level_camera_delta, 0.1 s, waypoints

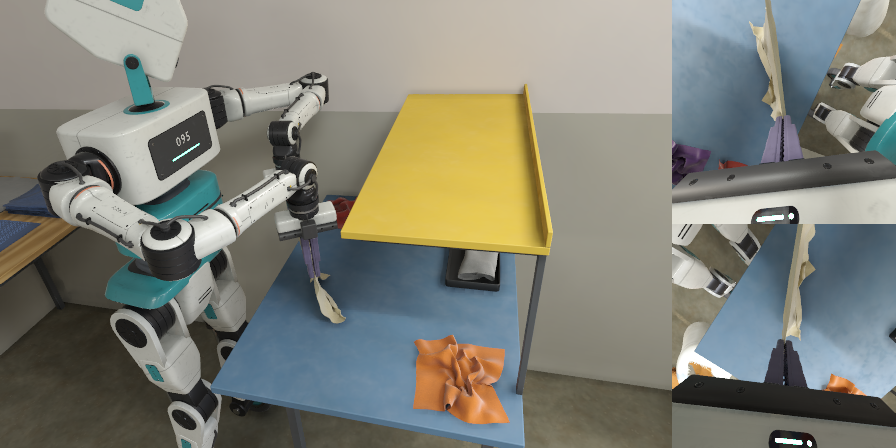R -111 672 900, 1 100 5, 97 -2 24, 3. L -164 671 1110, 2 100 -6, -97 0 -25, 2. Base. Camera 841, -4 52 85, 100 9 0

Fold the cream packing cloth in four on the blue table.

R492486502501508502503 L506486505499508500498 B500500500
